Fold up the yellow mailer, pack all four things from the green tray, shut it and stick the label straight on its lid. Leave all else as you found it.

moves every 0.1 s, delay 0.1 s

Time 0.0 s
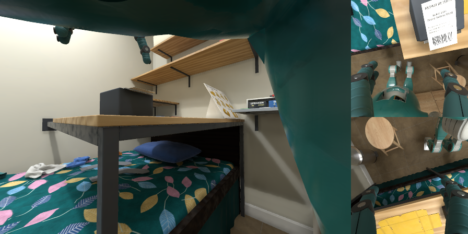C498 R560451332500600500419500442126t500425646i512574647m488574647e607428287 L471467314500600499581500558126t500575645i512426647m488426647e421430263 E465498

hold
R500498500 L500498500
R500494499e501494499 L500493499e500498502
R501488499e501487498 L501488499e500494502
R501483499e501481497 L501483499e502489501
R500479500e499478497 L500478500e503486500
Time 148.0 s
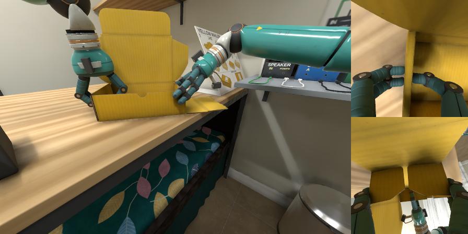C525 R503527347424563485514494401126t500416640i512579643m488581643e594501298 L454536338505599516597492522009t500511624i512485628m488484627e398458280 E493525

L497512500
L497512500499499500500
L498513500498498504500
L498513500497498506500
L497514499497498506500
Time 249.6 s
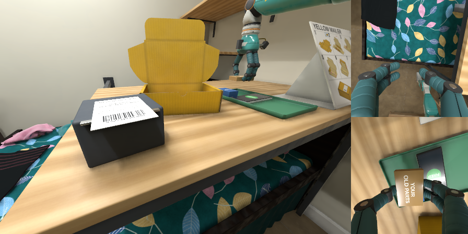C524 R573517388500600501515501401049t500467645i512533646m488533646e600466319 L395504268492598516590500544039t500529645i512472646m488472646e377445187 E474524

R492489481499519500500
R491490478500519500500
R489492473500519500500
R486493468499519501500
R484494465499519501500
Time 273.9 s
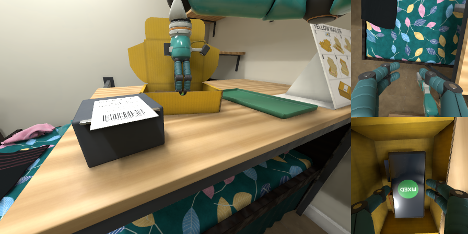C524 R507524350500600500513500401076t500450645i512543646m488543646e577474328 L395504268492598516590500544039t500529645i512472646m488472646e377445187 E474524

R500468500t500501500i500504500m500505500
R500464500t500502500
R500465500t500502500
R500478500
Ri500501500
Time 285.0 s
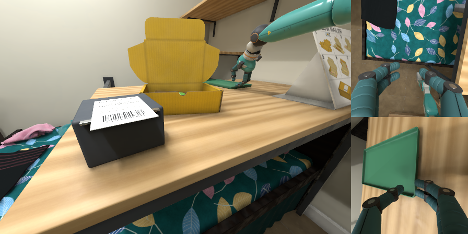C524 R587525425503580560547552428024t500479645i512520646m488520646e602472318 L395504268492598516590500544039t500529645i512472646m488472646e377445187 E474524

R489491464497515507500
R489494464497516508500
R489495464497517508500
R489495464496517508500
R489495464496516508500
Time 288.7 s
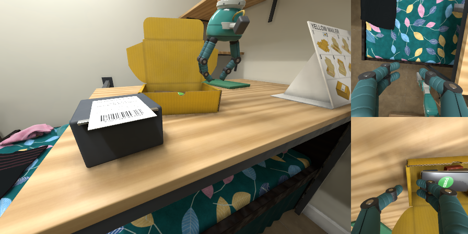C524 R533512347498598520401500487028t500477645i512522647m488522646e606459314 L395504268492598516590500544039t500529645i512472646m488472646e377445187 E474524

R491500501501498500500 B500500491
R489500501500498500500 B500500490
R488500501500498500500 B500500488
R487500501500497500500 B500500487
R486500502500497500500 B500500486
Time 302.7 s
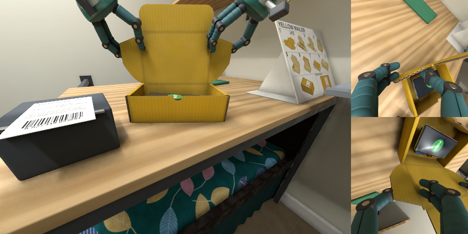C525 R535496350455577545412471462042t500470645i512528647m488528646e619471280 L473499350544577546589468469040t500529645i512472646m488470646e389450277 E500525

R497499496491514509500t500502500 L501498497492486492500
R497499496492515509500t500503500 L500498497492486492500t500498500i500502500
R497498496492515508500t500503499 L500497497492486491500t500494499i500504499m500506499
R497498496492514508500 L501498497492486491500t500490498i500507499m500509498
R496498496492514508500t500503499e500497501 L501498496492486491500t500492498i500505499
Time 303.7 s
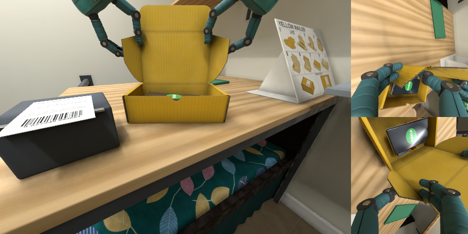C525 R532494347455577545420443517040t500471646i512528647m488527646e618470281 L474496348544577546579442522031t500523645i512478646m488470647e388448276 E500525

R499499499498504503500e470567513 L501499499498496498500t500502500
R503502500497506503500t500504499e473553507 L501500499498496498500e501497500
R501501500497506503500e476533505 L502499499497496497500t500502500i500499500
R494499499497506503500e461537509 L502499498496494496500
R490499499496508504500e441546511 L502500498495492495500
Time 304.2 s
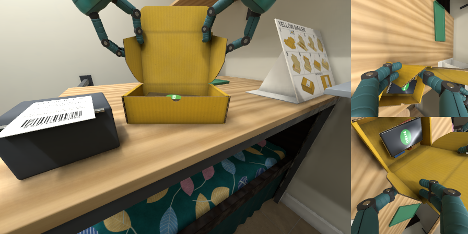C525 R531494346454577545424440525040t500471645i512528647m488527646e606496286 L474496347544577546574440530034t500524645i512476646m488470647e388447276 E500525

R487500498495509504500e437539508 L503500498495491494500
R481501498498503501500 L505499497494489493500m500503499
R478500499502497498500 L508499496492487492500t500502501
R494491497 L514499497493488493500
R513481493500500500500 L518500498495491495500
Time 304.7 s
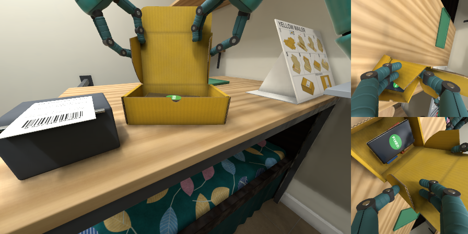C525 R523494345454577545428438533040t500471645i512528647m488527646e583510290 L477496346544577546559436550034t500524645i512476646m488470647e389447276 E500525

R518471490500500500500 L523500500499498499500
R511468489501497498500t500502500 L523499502503505503500
R505478492 L503492498502503501500
R501492497t500499500 L479483492499498498500t500503500i500496500m500502500
L476472488499499499500e484487479
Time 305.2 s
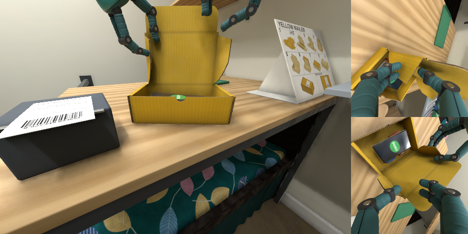C525 R529481341454577544426439530038t500473645i512528647m488528646e585501294 L485494345544577546556436553035t500526646i512476646m488471647e394447281 E500525

Rt500498500 L487465487502504502500
L496476492502504503500
L499492498
hold
R500500500501500500500
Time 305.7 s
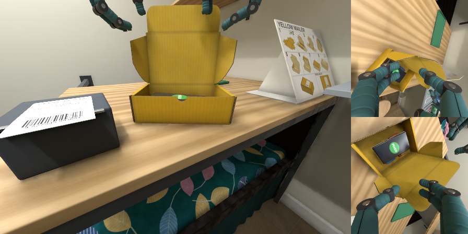C525 R529480341454577544426439530040t500471645i512528647m488528646e585501294 L478482340544577546558436551039t500529646i512472647m488472647e389442274 E500525

hold
R501500500500500500500
R500500500500499499500 Lt500503500i500497500m500497500
R501503495501494497500e510497498 Lt500505500i500495500m500495500
R503506490503487493500e524493495 Lt500505500m500495500
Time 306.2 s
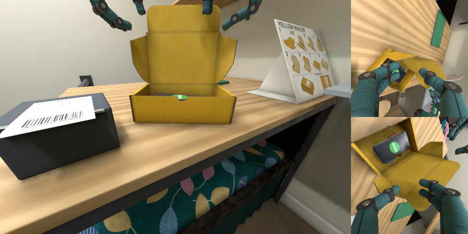C525 R529480341455577545426440529040t500471645i512528647m488528646e585501294 L478482340544577546558436551040t500529646i512471647m488472647e389442274 E500525

R505508487504484492500e530489493
R504508487504484492500e531486492
R504508487504484491500e530484491
R504508487504483491500e527483491
R504508487504483492500e526482490
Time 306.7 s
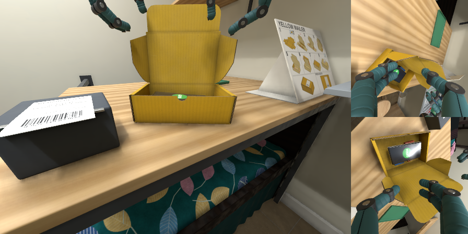C525 R531484334455581538413451503040t500471645i512528647m488528646e600494290 L478482340544577546558436551049t500534646i512467647m488467647e389442274 E500525

R504508487504484492500e523481490
R503508487504484492500e515487493
R502509487503484492500e506494497
R500510488503484491500e507491497
R499508490504484491500e508487497
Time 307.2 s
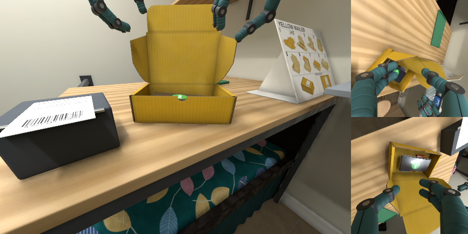C525 R532489326458586530410467471040t500471645i512528647m488528646e610487286 L478482340544577546558436551049t500534646i512467646m488467647e389442274 E500525

R498509490504484492500
R497510490504484492500 L501501500500500499500
R496511491504483491500 L504498500499497494500
R494510492504484491500 L508495500497494487500
R492511492504484491500e497491504 L511494500497493484500
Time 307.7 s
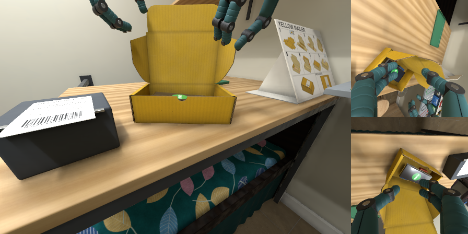C525 R531495321465590525420485442040t500471645i512528647m488528646e611484286 L479482340546575546554434553049t500534646i512467646m488467647e388442273 E500525

R491511493504484492500e498488504 L511494499497493484500
R490512494504484492500e493494506 L511494499497493484500
R488513495504484492500 L511494500497493484500
R487512496504484491500 L512493500497493483500
R486513496504484491500 L512495499497493483500
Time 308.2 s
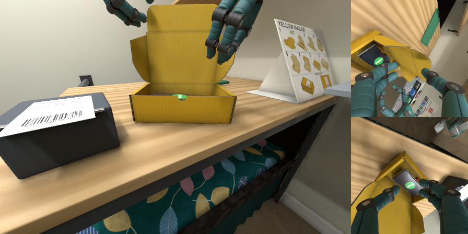C525 R526501317472593523440502420040t500471645i512528647m488528646e607481289 L485478340561562550524426562049t500534646i512467646m488467647e386445272 E500525

R486513496504484492500 L511495500497493484500
R486513495504484492500e486496508 L512494500497493484500e500503501
R486513496504484491500e487488508 L518495505497494485500
R486513496504484491500e486491508 L524495511497495488500
R486513496504484492500 L531497522498497493500
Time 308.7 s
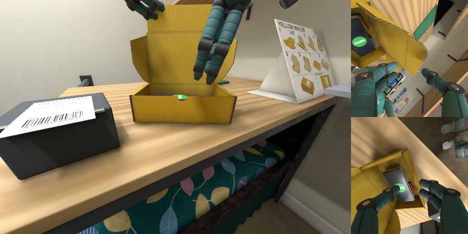C525 R518509315482596523470517406040t500471645i512528647m488528646e599479294 L493474341570545555493427568049t500534646i512467646m488467647e386448274 E500525

R487512496504485492500 L535499529
R492508498502491495500 L525499520
R497502499501497499500
L500499500
R500500499500500500500
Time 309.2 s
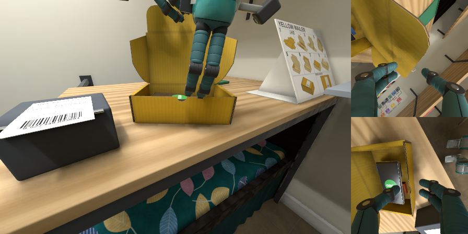C525 R513514313487596525492524403040t500471645i512528647m488528646e592479297 L507474351571542556487429569049t500534646i512467646m488467647e397451285 E500525

R500502500
R500513499
R500525497 L501501500
R501526496500499500500 L507510500498498498500
R500520495 L514521501496497496500
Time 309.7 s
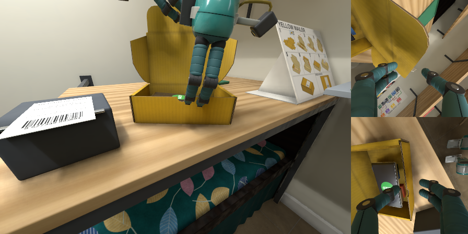C525 R513520313487596525492524403040t500471645i512528647m488528646e593482296 L507474351571541557487429569049t500534646i512467646m488467647e397451285 E500525

R500511497 L514522501499500499500e508513509
R500504499 L508516501505502504500e505506505
L502509499509505507500e501501501
L498504498512507509500e498496498
L496502498513507511500
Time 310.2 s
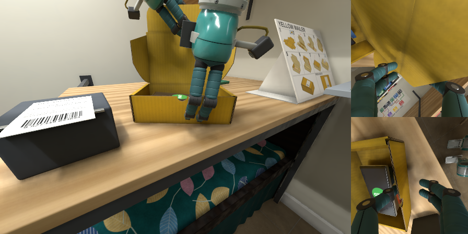C525 R513525311487596525493524403040t500471645i512528647m488528646e594486296 L512483351571541557490426566049t500534646i512467646m488467647e401456289 E500525

L496502498513507511500
L496501498514508511500
L496502498514508511500
L496502498513508511500
L496502498513507511500i500502500
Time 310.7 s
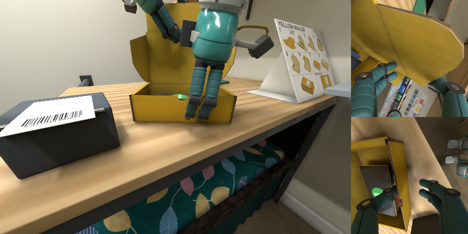C525 R513525311487596525493524403040t500471645i512528647m488528646e594485296 L510483350571541557515412545051t500535646i512465647m488467647e399452287 E500525

L496502498514507511500e498491496
L496502498514508511500t500498500i500503500
R500500500 L496502499515508511500t500499500i500502500m500501500
Rt500502500 L496503499515507511500t500495499i500505499m500504499
L496502498515507512500t500491498i500507499m500507499
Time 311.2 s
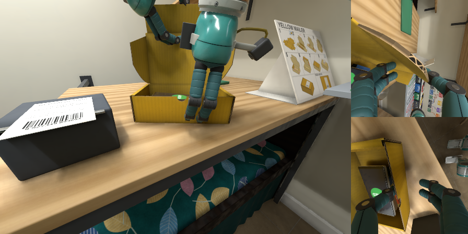C525 R513526312487596525493524403042t500469645i512528647m488528646e594486295 L508485348572541556538409518052t500536646i512465647m488467647e398449285 E500525

L496502498515508512500t500489498i500508499m500507499
Rt500503500 L496502498515508512500t500493499i500505500m500503500
L496503498515507511500t500496500
Rt500504500 L496505498515508511500t500498500i500502500m500499500e499496498
Rt500504499 L496506497514508511500t500499500i500500501m500498500e500495497
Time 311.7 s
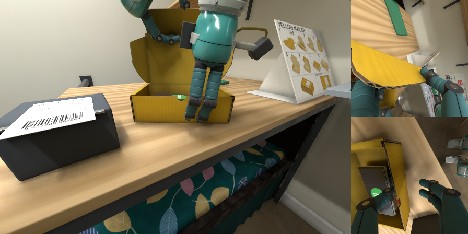C525 R513525312487596525493524403042t500469646i512528647m488528646e594486295 L506486346571541557557418489042t500531645i512469646m488474646e397446283 E500525

Rt500505499 L497509497514508511500t500499499i500498500
L497514498514507511500m500498501
Re500498500 L498521499t500498500i500494501e496522504
L499532500500501501500t500497500e496535507
Rt500505499 L501533502493497497500m500499500e498533507
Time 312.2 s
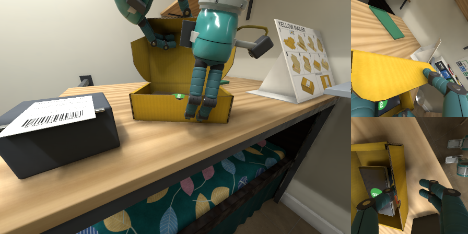C525 R513525312487596525493524403041t500470646i512528647m488528646e594485296 L505490345571539558566434464049t500538645i512472645m488471647e396449283 E500525

L502525502489495495500t500490499i500502500m500501499e502524506
L499504495495498499500t500488498i500505499m500503499e499500499
L491486487504503505500t500489499e491481489
L480476482506504506500t500498500i500497501m500495501e482472478
Rt500504498 L471478479503502504500e476474470
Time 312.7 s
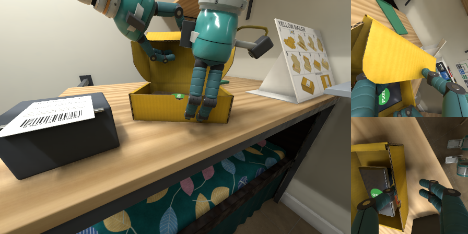C525 R513525312487596525493524403040t500471646i512528647m488528646e594485296 L503495342572540557564429469043t500533645i512471646m488473646e392456282 E500525

L464479477t500503501i500496501e473476461
Rt500502499 L461480478m500498500
L474488486t500501500
Rt500501500 L492495495
hold
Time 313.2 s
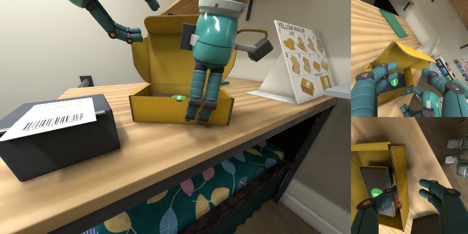C525 R513526311487596525493524403038t500473645i512528647m488528646e594486295 L486486331571541557566433467050t500535646i512467647m488467647e380445263 E500525

Rt500500501
R500497500 L499500501t500496500i500504500m500504500
R503480503500499501500t500499501 L494500503494498501500t500495500i500505500m500505500
R508462507500497501500t500499500 L490501505486496502500t500499500i500501500m500501500
R520463509501492503500t500498500 L488499506483495502500t500492499i500506499m500506499
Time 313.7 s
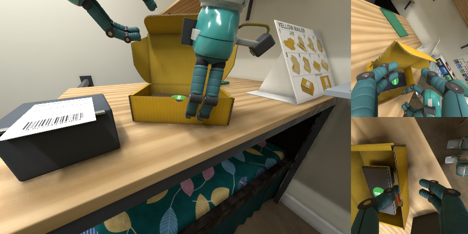C525 R514522312486596525493524403038t500473646i512528647m488528646e595484295 L484486332570544556567432470045t500532646i512470647m488470647e380443263 E500525

R532475510501486505500 L487499506483494502500t500498500i500501500m500501500
R538482510501483506500 L488500506483494502500t500493499i500506499m500505499
R538484510501483507500 L488500506482494502500t500501500i500499500m500499500
R537485510501483507500 L487500506482494502500
R538485510501483506500 L487500506482495501500
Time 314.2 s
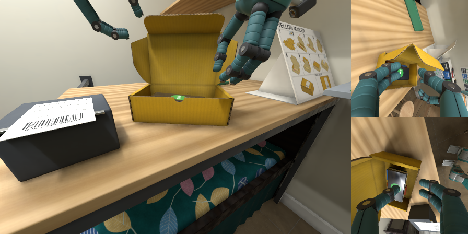C525 R530507317472594521515526405040t500471645i512528647m488528646e614477284 L477486335562563546571429500035t500526645i512474646m488474646e383436262 E500525

R538485510501483506500 L487500507482495501500
R537485511501483506500 L487500507483494502500
R536485517501483506500 L487500507483494502500e510495509
R533484524501483506500 L487500507483494502500
R521487535501487504500 L487500507483495502500
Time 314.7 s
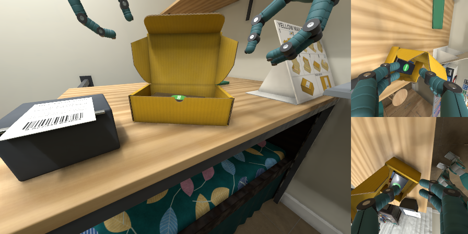C525 R548499322457589512539531413040t500471645i512528647m488528646e628475271 L470486338557576531571436528039t500528645i512472646m488472646e386435266 E500525

R507489546501493502500 L487499508483495502500
R497494551 L487502510482494502500
R492495550501499499500 L489503512483494502500
R493498532 L492506517483495502500
R496500511 L496509523484495502500
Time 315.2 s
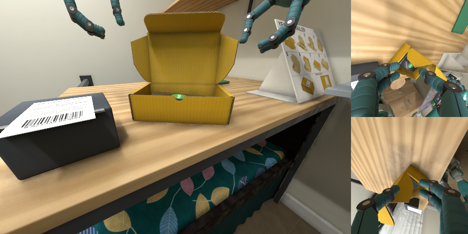C525 R555492347450586505551534421040t500471645i512528647m488528646e615474284 L462486343552585507568454557039t500528645i512472646m488472646e393434274 E500525

L507515531489496501500
L516518536
L513514525499499500500
L504505510
hold
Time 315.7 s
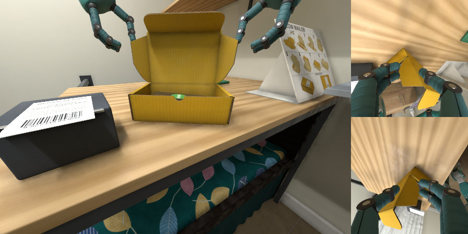C525 R554492350450587505551534421040t500471645i512528647m488528646e612473286 L466494357551586495565466568039t500529645i512472646m488472646e410441290 E500525

hold
R487500500 L513500499e506495501
R474500501 L527501498e512494504
R469499500 L531501496e513494504
R469499499 L529502495e511497504
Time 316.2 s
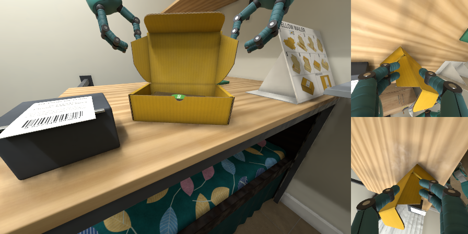C525 R548492350450587505551534421040t500471645i512528647m488528646e610474288 L472494357550586495565465568039t500529645i512472646m488472646e413440291 E500525

R474499496 L523501493501501500500
R480500493500499501500 L518501491
R484501490501498501500 L514501488501502500500
R487502488502498500500 L510502485502502500500
R490504483506497500500 L506505481506503499500m500502500
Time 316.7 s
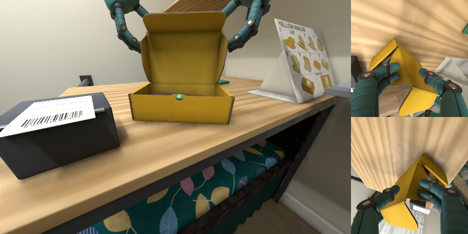C525 R535492347450587505552535422041t500471645i512528647m488529647e605474291 L483494353550587495567465566040t500529645i512472646m488471646e416438291 E500525

R493508478510496501500m500498500 L503508477510505497500
R495513475513495501500 L500512475512505497500
R496516475514494500500 L499516476514505497500m500502500
R497519477515494501500t500501500 L499520478515506496500
R497522480515494502500 L499522480515506495500
